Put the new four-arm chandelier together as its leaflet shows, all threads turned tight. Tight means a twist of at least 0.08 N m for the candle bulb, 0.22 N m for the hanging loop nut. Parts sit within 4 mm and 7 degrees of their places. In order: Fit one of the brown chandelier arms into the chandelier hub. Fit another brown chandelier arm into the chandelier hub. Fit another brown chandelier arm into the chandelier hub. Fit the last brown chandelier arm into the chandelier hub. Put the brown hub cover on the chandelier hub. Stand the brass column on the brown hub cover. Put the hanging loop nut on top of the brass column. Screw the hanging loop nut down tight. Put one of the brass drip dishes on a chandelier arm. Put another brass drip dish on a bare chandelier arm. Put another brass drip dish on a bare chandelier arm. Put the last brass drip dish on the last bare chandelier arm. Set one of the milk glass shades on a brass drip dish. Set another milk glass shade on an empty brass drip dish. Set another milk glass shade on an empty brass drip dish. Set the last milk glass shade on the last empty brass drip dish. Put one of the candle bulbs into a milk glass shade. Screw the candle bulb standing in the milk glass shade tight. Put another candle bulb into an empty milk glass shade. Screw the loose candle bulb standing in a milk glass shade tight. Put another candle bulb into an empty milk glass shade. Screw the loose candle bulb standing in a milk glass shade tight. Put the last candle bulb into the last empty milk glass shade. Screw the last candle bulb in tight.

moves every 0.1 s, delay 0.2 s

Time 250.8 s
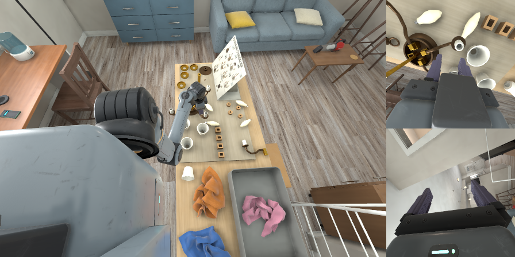C563 R619560144598482504516595526094e512512113 L515701380511599509511508401042e476652294 E585563

L546502472500542505500
L547502472500541504500
L546503472499540504500
L547503471499538504500
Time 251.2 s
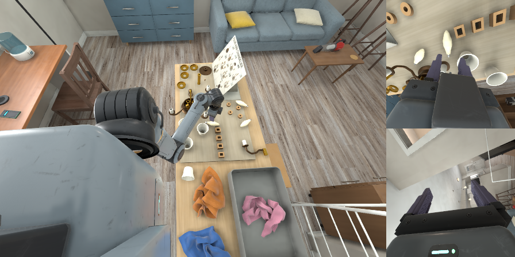C563 R619560144598482504516595526094e512512113 L536702367507600505450508414042e478652297 E585563

L550502470499536503500
L551502469498533502500
L551502469498526501500
L549503470499518501500
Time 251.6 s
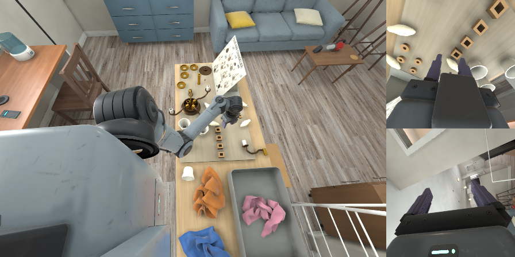C563 R619560144598482504516595526094e512512113 L557703355502600501410502457042e488649304 E585563

L543505474499511500500
L536507478
L526511484500501499500
L517515490500500500500
